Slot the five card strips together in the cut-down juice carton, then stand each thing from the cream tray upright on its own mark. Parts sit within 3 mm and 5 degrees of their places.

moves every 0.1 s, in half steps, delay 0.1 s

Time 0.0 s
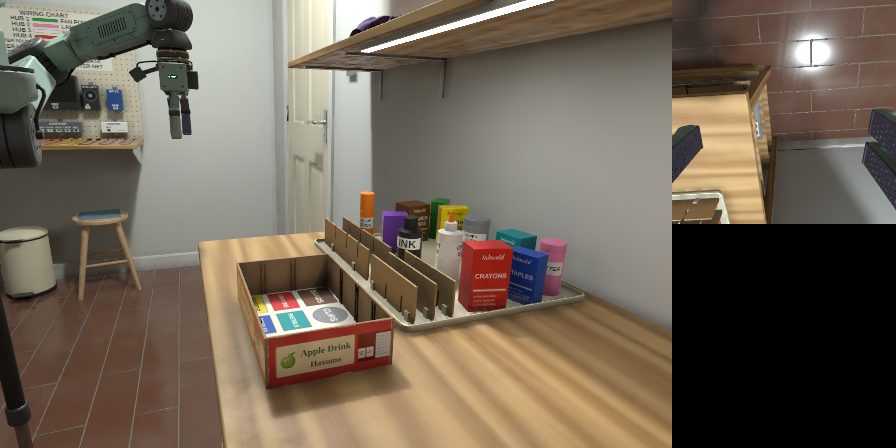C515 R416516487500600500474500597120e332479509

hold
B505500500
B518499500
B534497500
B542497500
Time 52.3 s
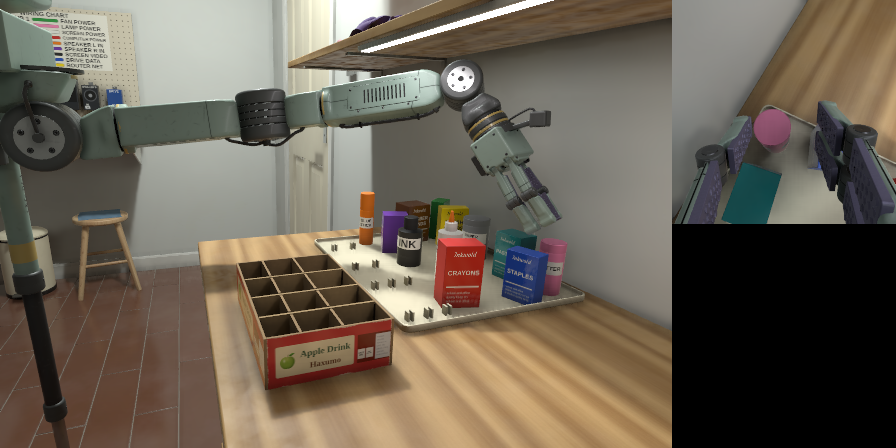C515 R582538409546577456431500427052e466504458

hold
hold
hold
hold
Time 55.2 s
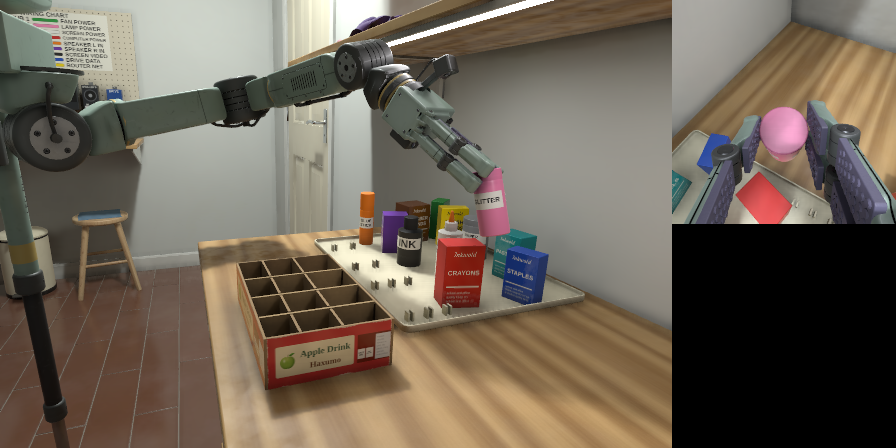C515 R542519385558560445431499427036e450493488

R407516443517506517500
R407516443518508514500
R406518442516510512500
R406518445512512511500
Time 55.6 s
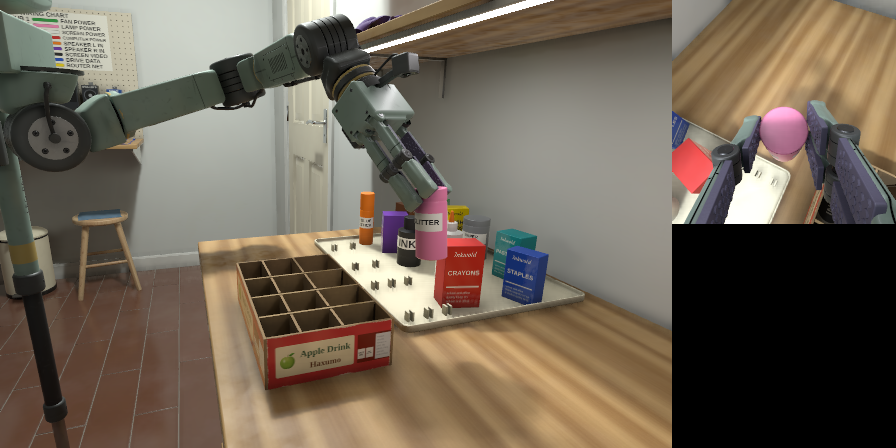C515 R522523373548572450428500431036e450484482

R408520448507514507500
R405524448504518504500
R412526452501520501500
R434530465501516501500
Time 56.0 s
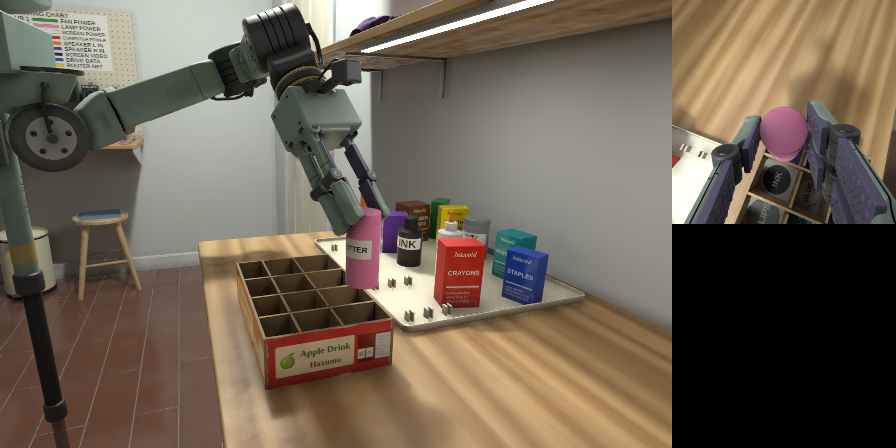C515 R502528361539577449421501439036e452482479

R464532481500510500500
R485520492
hold
hold
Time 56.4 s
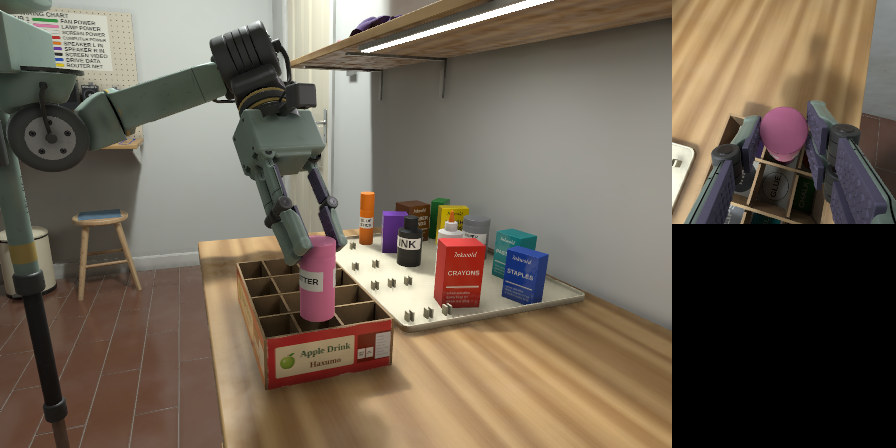C515 R494533357536576447417501444036e453483478

hold
R500510500
R499522501
R499534501
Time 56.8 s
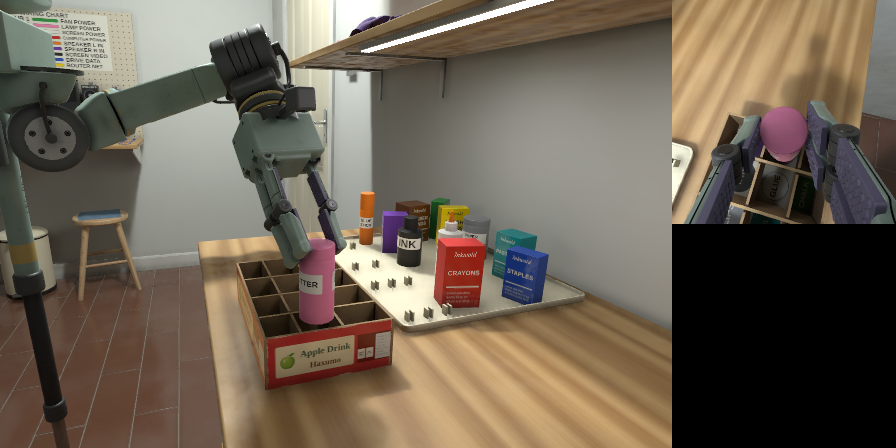C515 R494535357536577447417501444036e453484478

R500542500
R500550500
R499550501
R499538501
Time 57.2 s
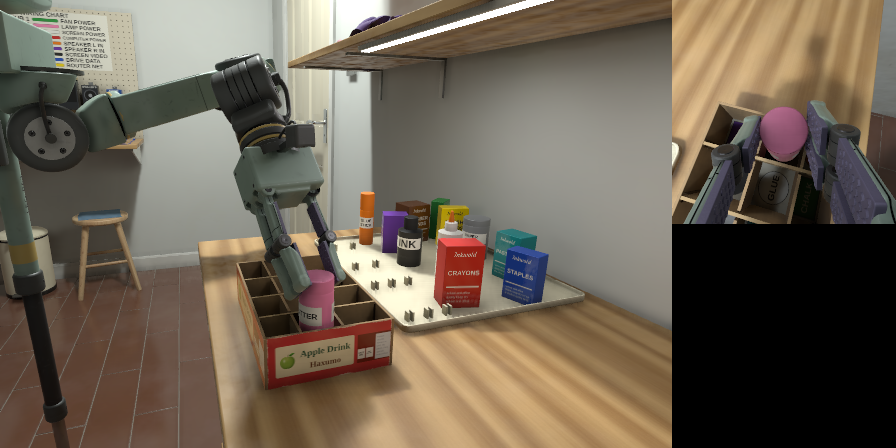C515 R494544357536577447417501444036e454487478

R500526500
R501510501
hold
hold
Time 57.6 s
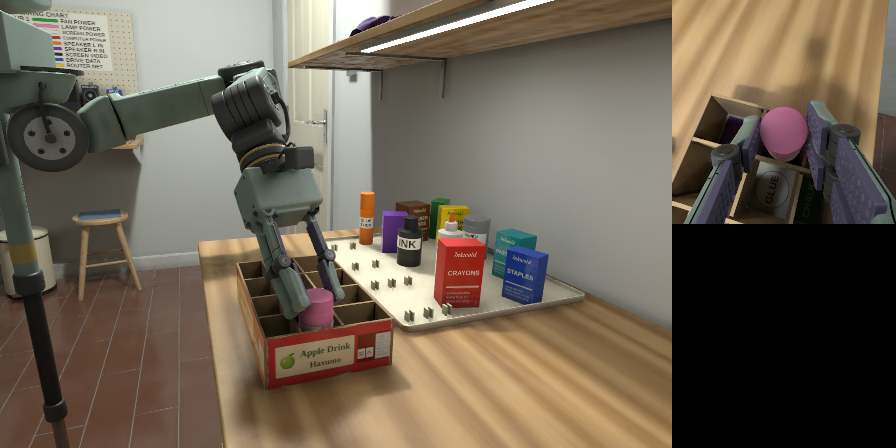C515 R494548358536576446417501444036e455490479

R500502500
R500502500500500500510
R500502500500500500508
hold
hold
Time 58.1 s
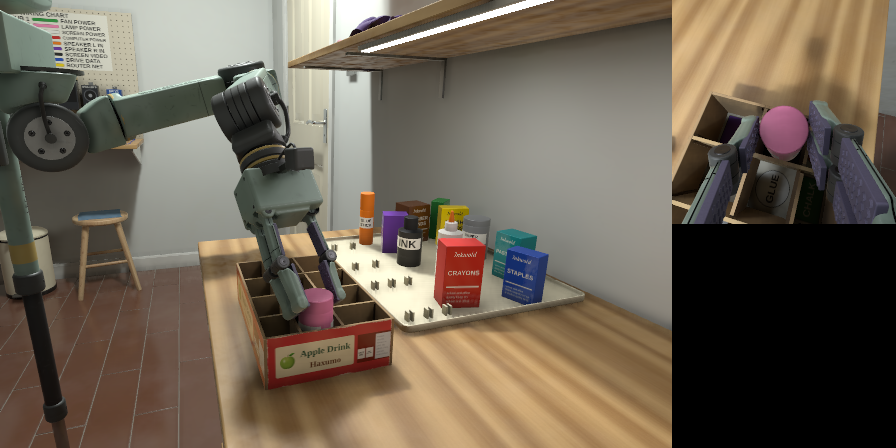C515 R494548358536576446417501444043e455490479

R500496500
R500476500
R503454503500498500500
R507444520501494501500
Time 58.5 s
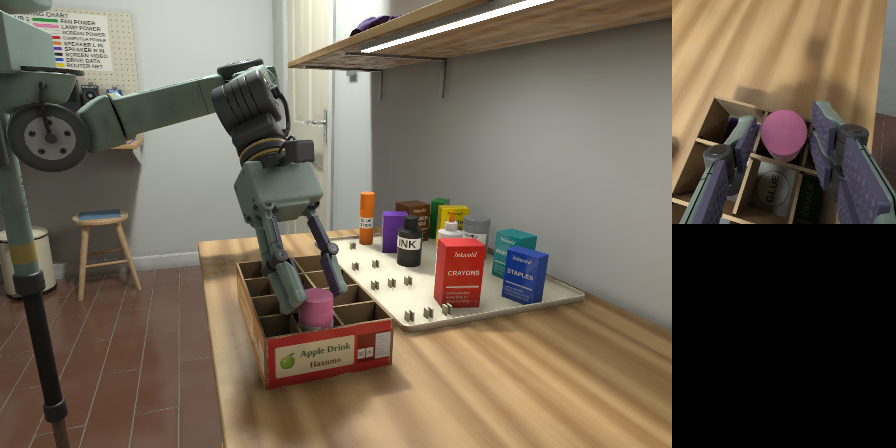C515 R494543358537576447417501444044e454488479

R516450542501488501500
R527470570503482503500
R533492591504476504503
R537502599504472504500e463506552
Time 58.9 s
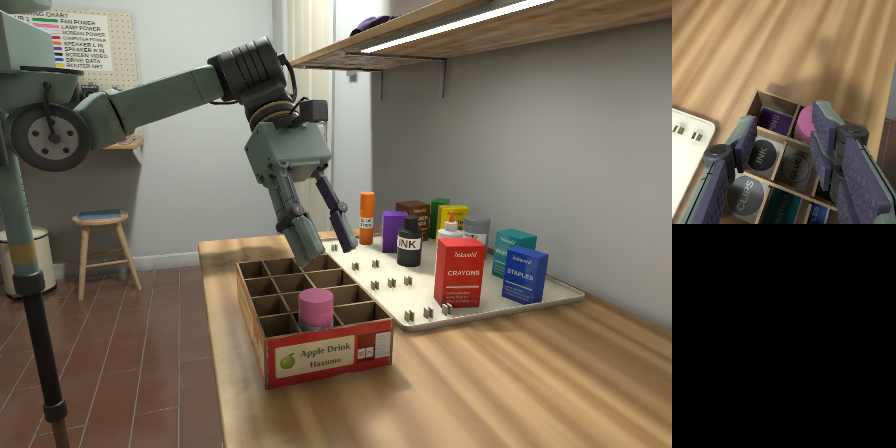C515 R499536372541578453425500434045e447484487

R538504603504472502500e466524552
R538506603505472503500e466518546
R538508600504472504500e464502537
R538506600504472504500
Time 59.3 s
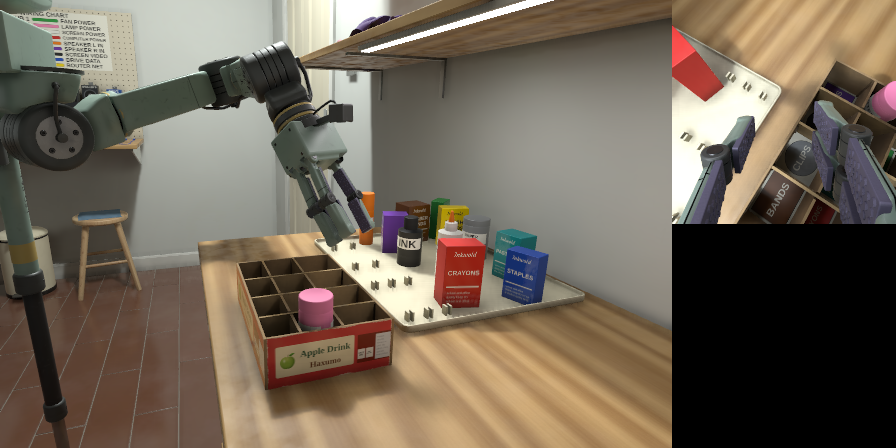C515 R507537394548580465441500420047e439487497

R538506603504472504500
R536504601504472504503
R535504600502472506500
R536506601501472504500
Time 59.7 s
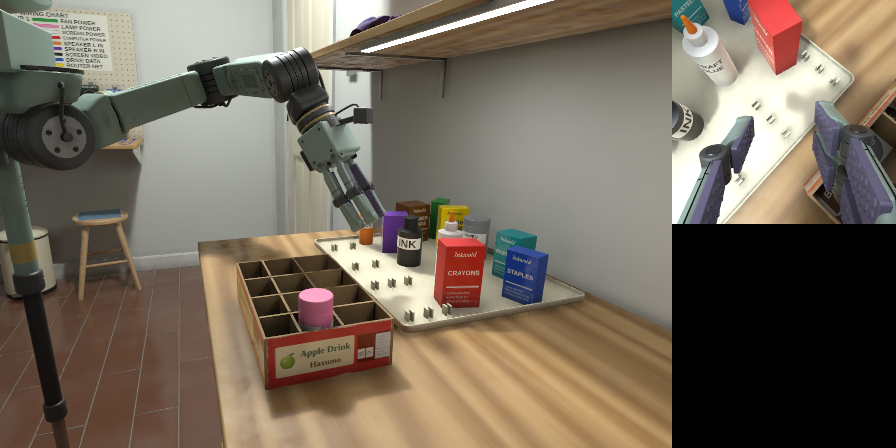C515 R514538413551583475456500410050e433486502

R536506601501472504500
R538504603504472504500
R535504600504472504500
R536506601501472504500
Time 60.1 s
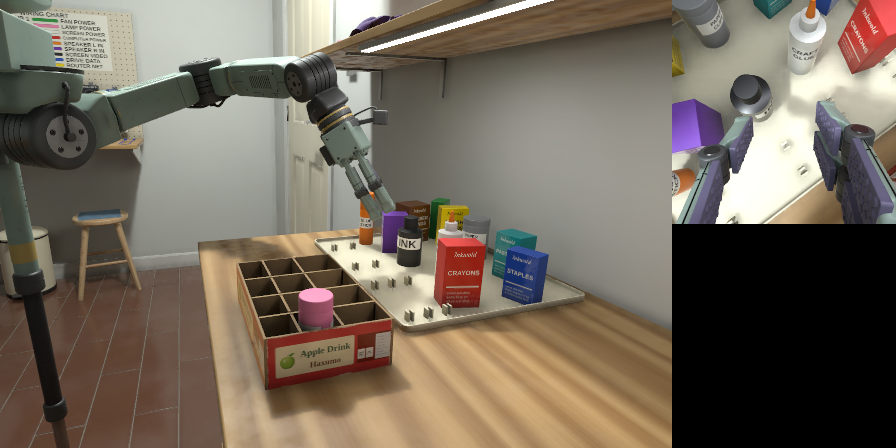C515 R522539435552585487476500403050e427486507

R535504597501474504503
R529504581501478504500
R519502558501484504500
R511502530501490501500
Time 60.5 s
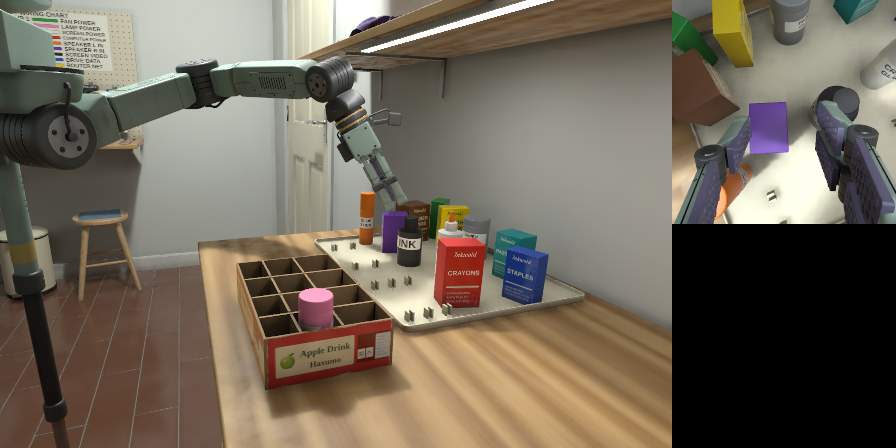C515 R529540456550587497494500400053e424487509

R504500510
hold
hold
R500500500
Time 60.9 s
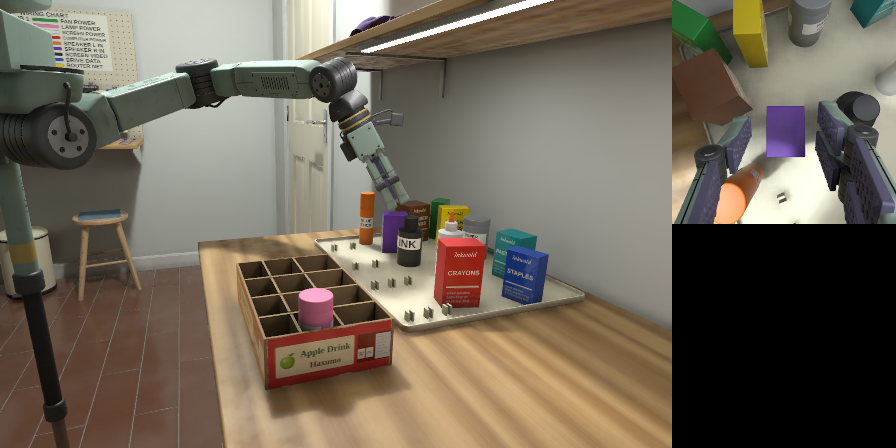C515 R530540457550587498496500400053e424487508

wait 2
R500518497
R500534497500498500500
R500536497
R500528500500498500473
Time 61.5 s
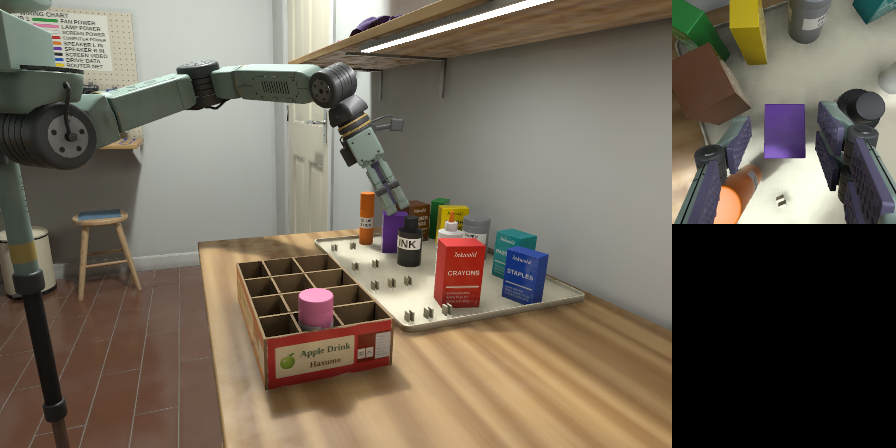C515 R530544457550587499497500400053e424488509

R500516500
hold
hold
hold
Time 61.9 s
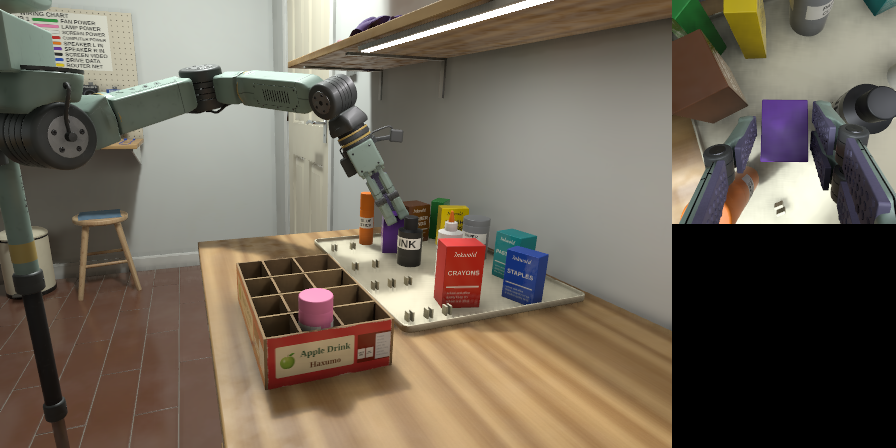C515 R530548457550587499498500400037e425490509

hold
R500500500
hold
hold
